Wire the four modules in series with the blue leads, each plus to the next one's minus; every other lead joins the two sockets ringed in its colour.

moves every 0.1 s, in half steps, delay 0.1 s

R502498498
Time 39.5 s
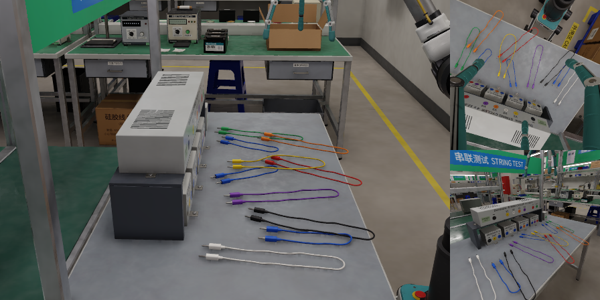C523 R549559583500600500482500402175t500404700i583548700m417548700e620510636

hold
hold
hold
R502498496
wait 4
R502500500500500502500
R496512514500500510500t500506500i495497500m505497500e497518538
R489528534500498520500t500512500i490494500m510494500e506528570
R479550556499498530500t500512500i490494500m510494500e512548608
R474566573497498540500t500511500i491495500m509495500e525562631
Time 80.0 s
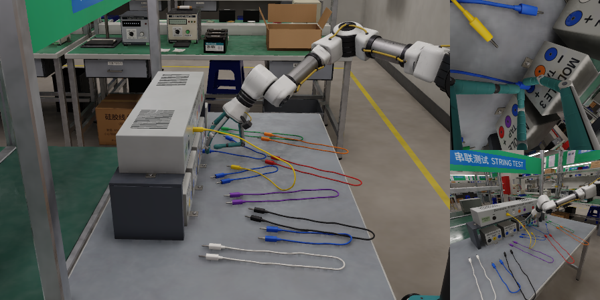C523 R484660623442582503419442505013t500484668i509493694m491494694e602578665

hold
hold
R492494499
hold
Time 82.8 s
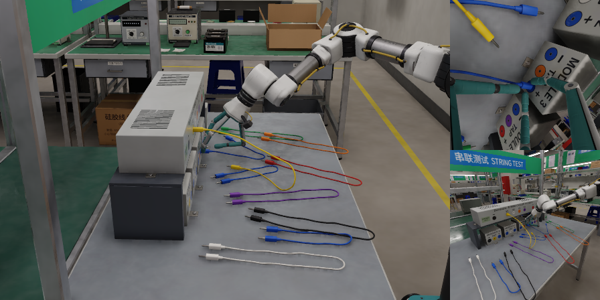C523 R487657622442581503419442505025t500484668i517510699m483510700e606577668

R577410514500518500500e551466532
R582422539500524498500e558476537
R573444572500530498500e562490539
R562466597500534498500e564500539
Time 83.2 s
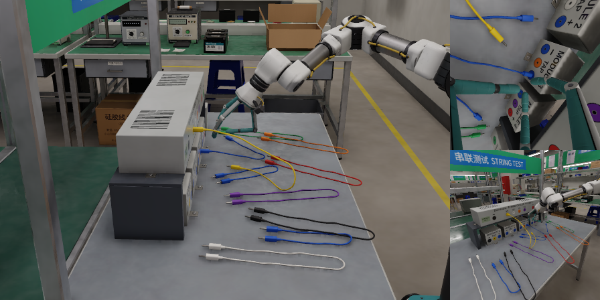C523 R499644628443581509420442514025t500484668i517510700m483510700e615573674

R550482614500534498500
R545490622502534498500
R541494625502532498500
R539496623502528500500
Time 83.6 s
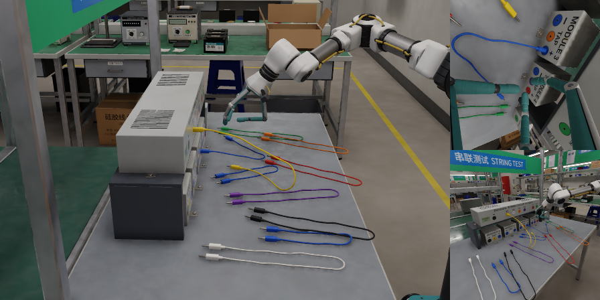C523 R506642646446582519423443528025t500484668i517510700m483510700e624574679

R534496608500522500500e555514526
R529498588
R518496556
hold
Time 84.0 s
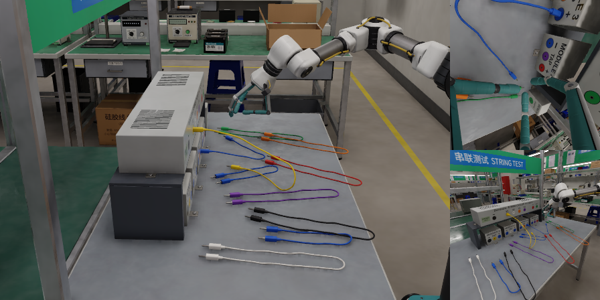C523 R510642661448582524426443535025t500484668i517510700m483510700e632576683

hold
hold
hold
R496508500502508500500
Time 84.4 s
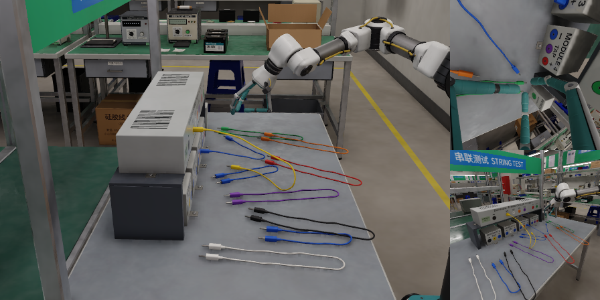C523 R511642664448582524426443535025t500484668i517510700m483510700e633577683

R490522501502516500500
R484538500502528500500
R480548502500536500500
R480552502500542500500
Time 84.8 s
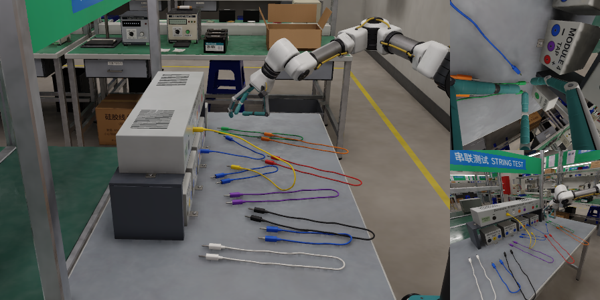C523 R509647665452582531430443543025t500484668i517510700m483510700e627577681

R480554502500544500500
R482558502502546502500e428508462
R482564502502544502500e428514460
R486570500500534502500e439518465
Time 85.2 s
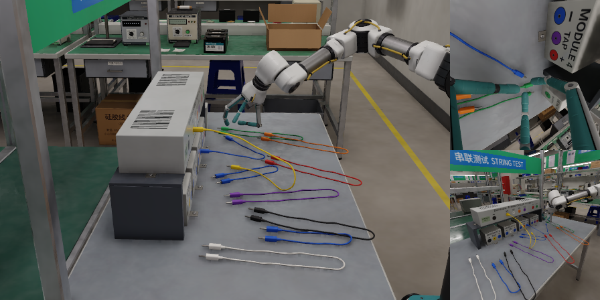C523 R506658666461582543445442560025t500484668i517510700m483510700e616578676

R490572501500520500500
R496562502
R500546500
R502526500
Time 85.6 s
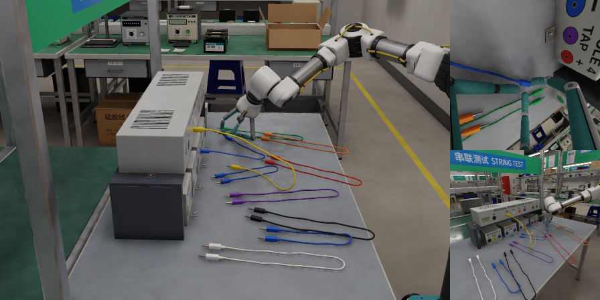C523 R505667667464582545448443563025t500484668i517510700m483510700e611581672

R502512498
hold
hold
hold
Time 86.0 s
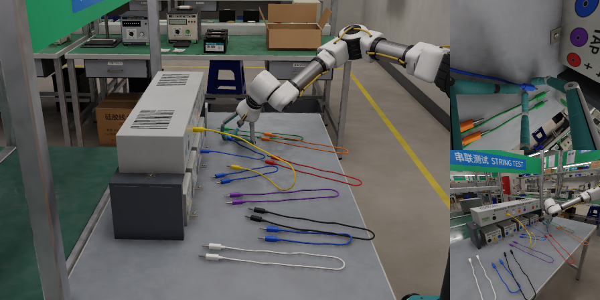C523 R505669667464582545448442563025t500484668i517510700m483510700e611582672

Ri495497501m506496500
Ri488493496m512493496
Ri488493496m512493496
Ri489493496m512493496
Ri488494495m512495495
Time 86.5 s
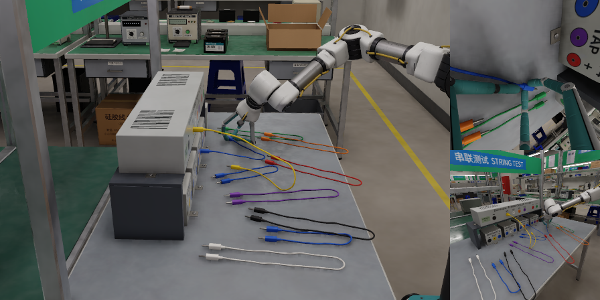C523 R505669667464582545448442563013t500484668i511505698m490504698e611582672

Ri488495495
Ri487497495m511497495
Ri488498496m511499496
hold
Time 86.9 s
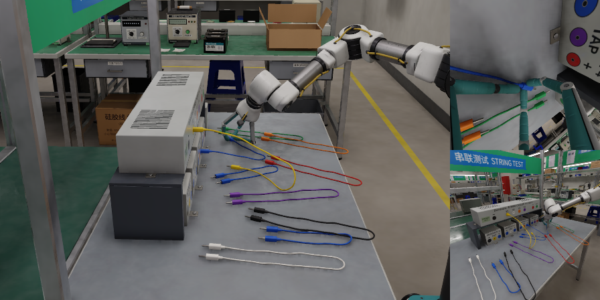C523 R505669667464582545448442563012t500484668i510503697m490503697e611582672

hold
R502484498
R502466498
R502438500500492500500
R502414500500482500500e532472518
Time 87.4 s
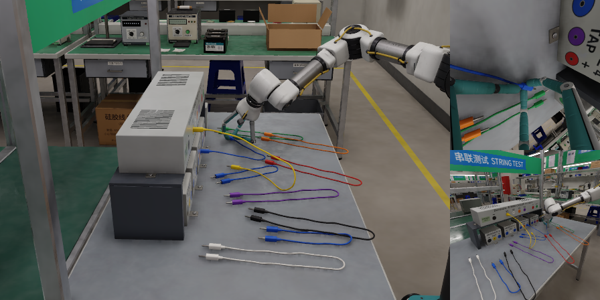C523 R505666667464582544448443563012t500484668i510503697m490503697e612581673

R504400498500470500500e548466525
R507398495500462500500
R508406481500456500500
R508418465500454500500
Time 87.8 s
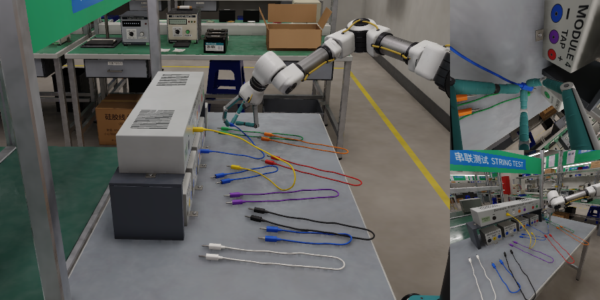C523 R505649665455582536436443551012t500484668i510503697m490503697e620576677

R508440445500452500500
R508458430500452500500
R506476422500450500500
R507490418500450500500e515502508
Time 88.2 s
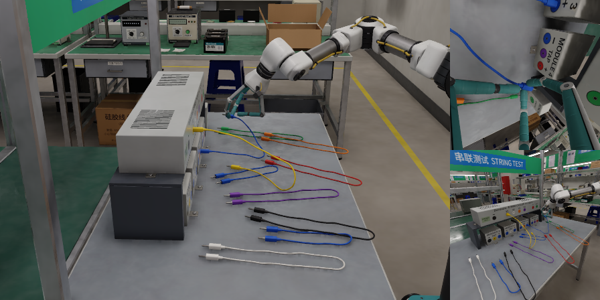C523 R506643656448582525426443535012t500484668i510503697m490503697e625575680

R503506414500450500500e506500503
R497522417500452500500
R485552434500454500500
R475578455500458500500
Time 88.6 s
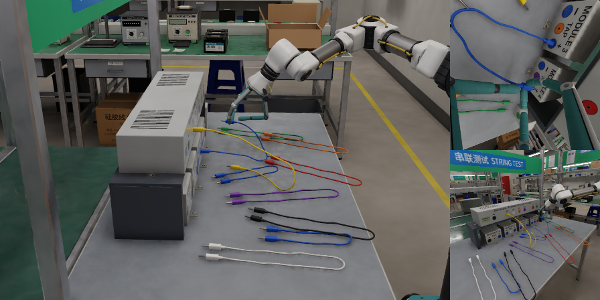C523 R505646643444582511419443515012t500484668i510503697m490503697e625575680

R464586476500470500500
R461576490
R462554496e468512484
R468534499
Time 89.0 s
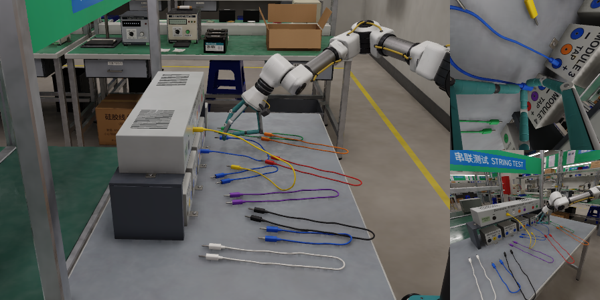C523 R498660640443582503418443504012t500484668i510503697m490503697e620579678

R478516498500498502500
hold
R498500498
hold
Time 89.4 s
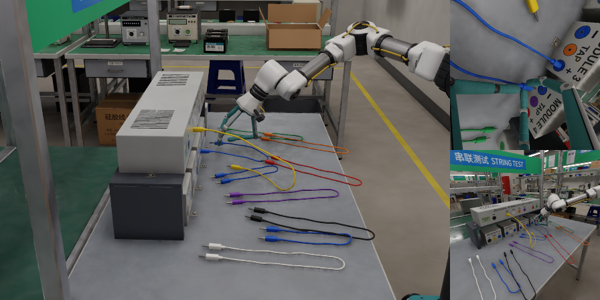C523 R496661639443582503418443504012t500484668i510503697m490503697e618579677

hold
R492498499500498500500
R482498500500496502500
R474498501
R474500499500496502500
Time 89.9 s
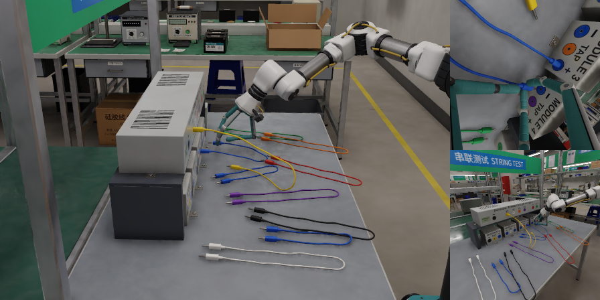C523 R494661640442582502418442503012t500484668i510503697m490503697e617579676

R476498499500496502500
R480498498
R482496500
R484496498
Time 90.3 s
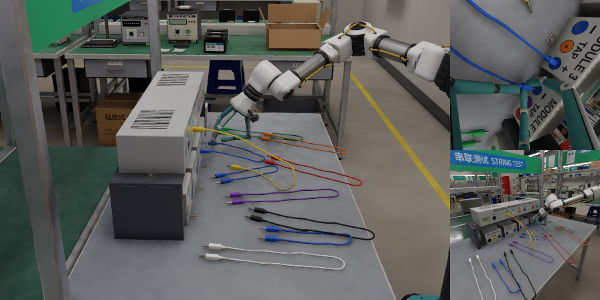C523 R490662640442581501419442501012t500484668i510503697m490503697e615580675

R488496499
hold
hold
hold
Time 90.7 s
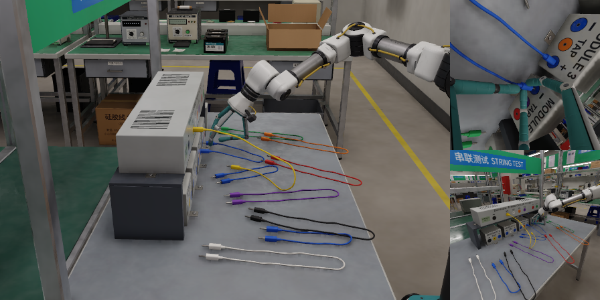C523 R488661640442581501419442501012t500484668i510502697m490502696e613580674

hold
Ri475490488m526490488
Ri474490488
hold
Ri474496490m524496490
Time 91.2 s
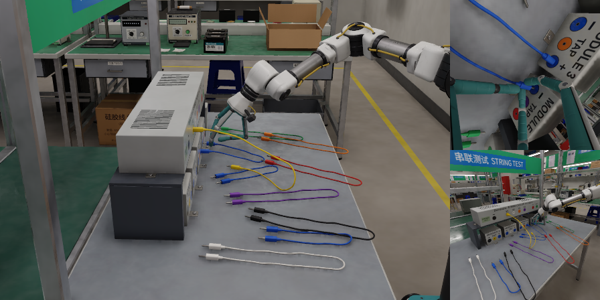C523 R488661640441581501419441501011t500484668i510497696m491497695e613580674

Rm524498490
hold
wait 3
R498494498
R490492497
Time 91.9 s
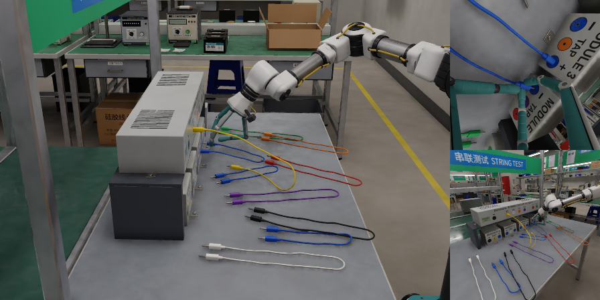C523 R488661640441581501419441501011t500484668i510497696m491497695e613580674

R480490498
R472490499
R466490498
R466492498
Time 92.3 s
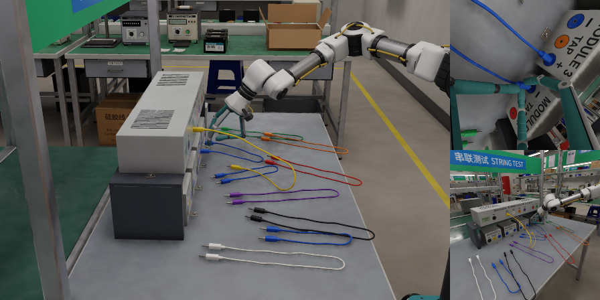C523 R484660640442581501419442501013t500484668i510494695m491494694e611579672

R472492499e476492481
Re481494486
hold
hold
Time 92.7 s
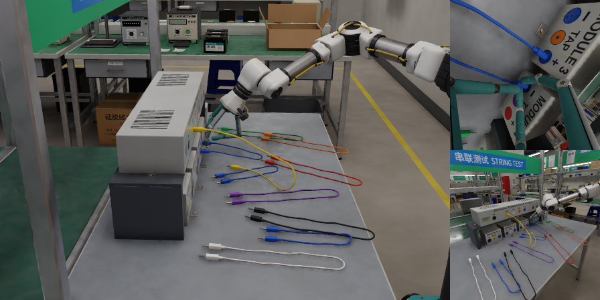C523 R482660640442581501419442501015t500484668i510491694m491491693e609578670

hold
R510500497
R523502496
R525502497
R518502498
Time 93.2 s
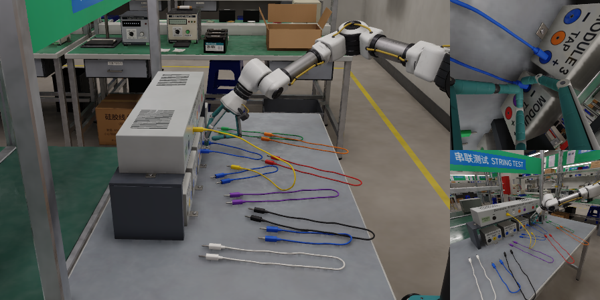C523 R484660640441581501419441501012t500484668i509496696m491496695e610579672

R512500497
hold
hold
hold
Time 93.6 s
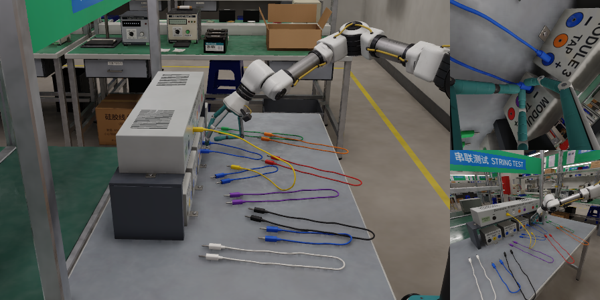C523 R485661640441581501419441501011t500484668i509499697m490499696e611579672

Ri508505500m492505500
Ri512507498m488507498
Ri511506496m489505496
Ri511507500m489507500
Ri502505503m498505504
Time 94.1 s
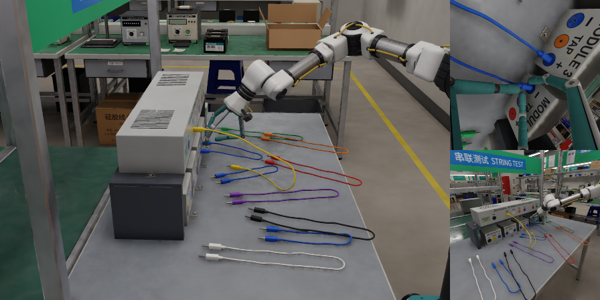C523 R485661640441581501419441501025t500484668i520505694m480505693e611579672

Ri498503505m504503505
Ri495501503m506501504
Ri496500502
hold
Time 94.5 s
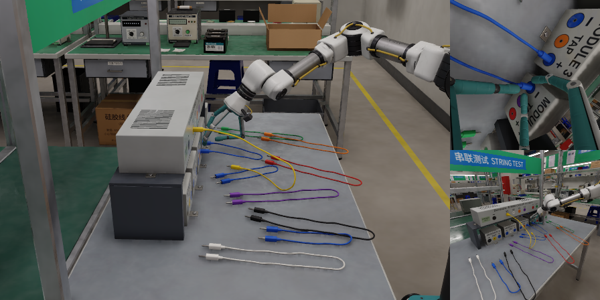C523 R485661640441581501419441501026t500484668i519509699m482509698e611579672

hold
R512480497
R526460497
R547430497
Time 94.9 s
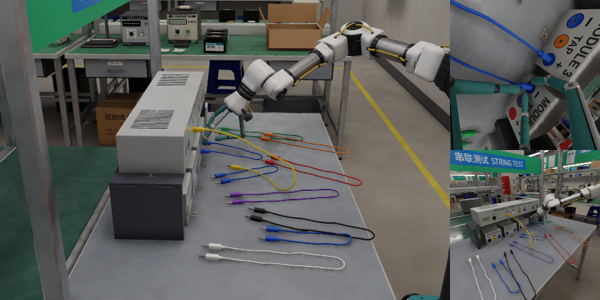C523 R486659640442581501419442501025t500484668i518509699m482509699e612578673

R565412495
R573410494e559474531
R573424494
R563446495
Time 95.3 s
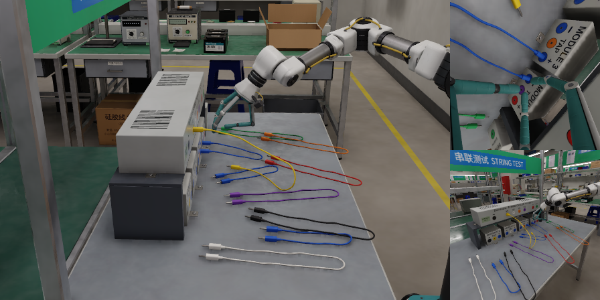C523 R497645639441581501419441501025t500484668i518509699m482509699e622575678

R551466495
R533482496
R519490496
R508494497
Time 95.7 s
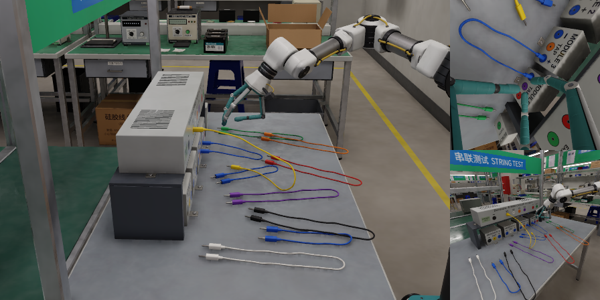C523 R502643639441581501419441501025t500484668i518509699m482509699e627574680

hold
hold
B499501500
B492505500
B479512500
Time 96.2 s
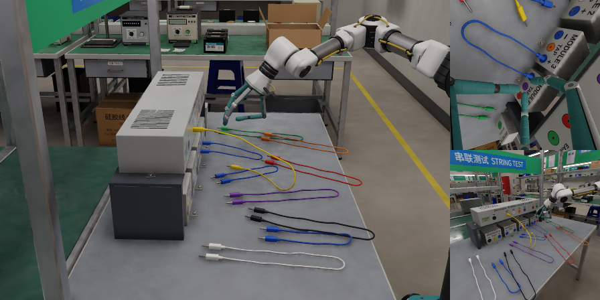C523 R503643639442581501419442501025t500484668i518509699m482509699e628574680

B468519501
B465522501
R501494492502500500500 B471518500
B484510500
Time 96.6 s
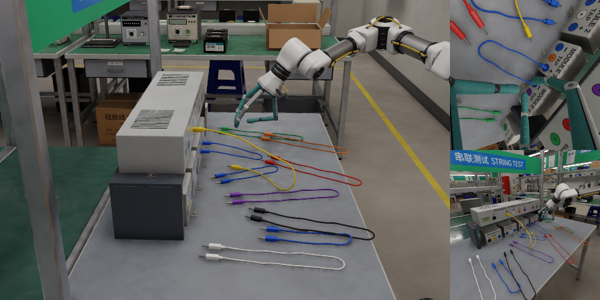C523 R515642630441581501419441501025t500484668i518509699m482509699e640574671

R499504506
hold
hold
hold
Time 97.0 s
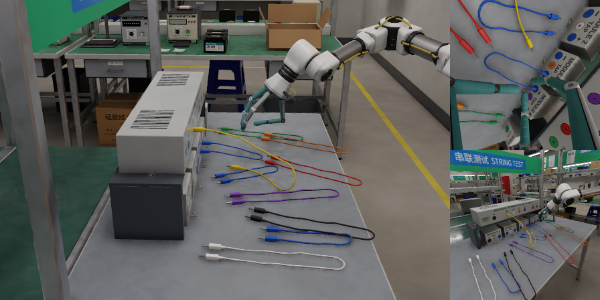C523 R517643630442581501419442501025t500484668i518509699m482509699e642575671

hold
hold
hold
hold
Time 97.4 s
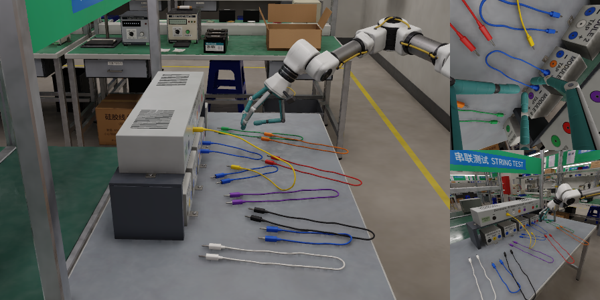C523 R517643629442581501419442501025t500484668i518509699m482509699e641574671

hold
hold
R521496492500508500500
R542496485500518500500
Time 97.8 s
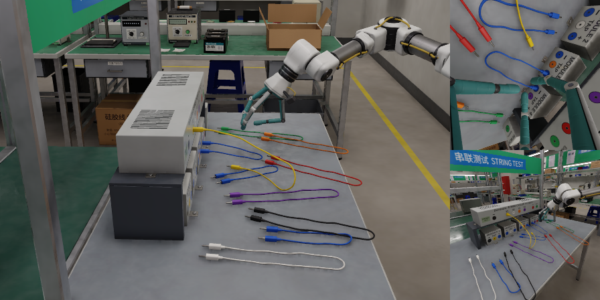C523 R517643629442581501419442501025t500484668i518509699m482509699e641574671

R565496475500530500500
R578496468500540500500
R584498465500548500500
R584496465500552500500e491492495
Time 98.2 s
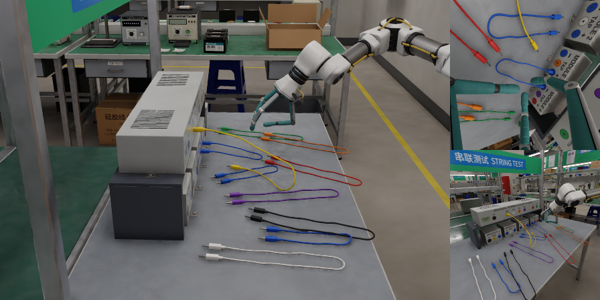C523 R530643625443581514421442519025t500484668i518509699m482509699e643576672

R587496463500552500500
R589494464500552498500
R584498467500542498500
R576498472500532498500
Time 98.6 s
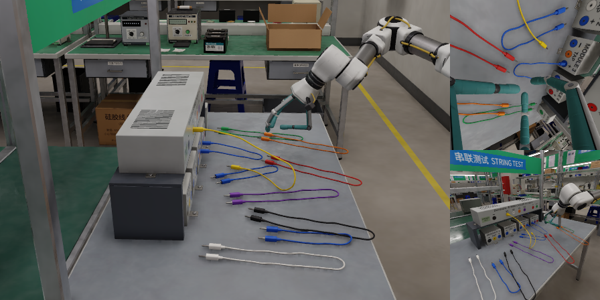C523 R542642621448582526427442537025t500484668i518509699m482509699e640574670

R552498482500520500500
hold
R513496493
hold
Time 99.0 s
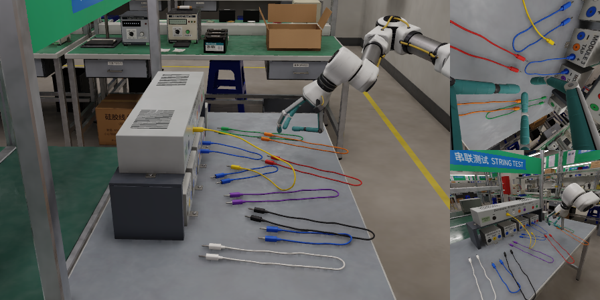C523 R548642620451581531431442543025t500484668i518509699m482509699e639574670

hold
hold
R498520504
R491544511500500498500e500512502
R484582518498502498500
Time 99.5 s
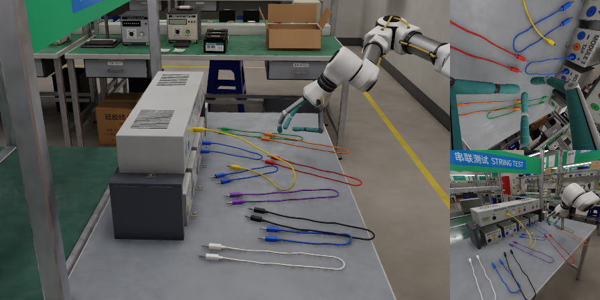C523 R548645620451582531431442543025t500484668i518509699m482509699e639574670

R477606524
R482614520
R488604515
R495580506
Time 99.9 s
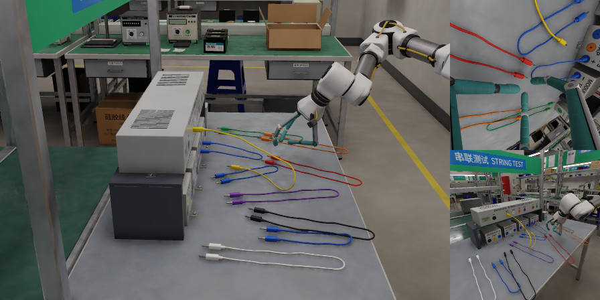C523 R544661624452582531431443545025t500484668i518509699m482509699e637580669

R502558500e498538502
R502534498e500528502
Re502520502
hold
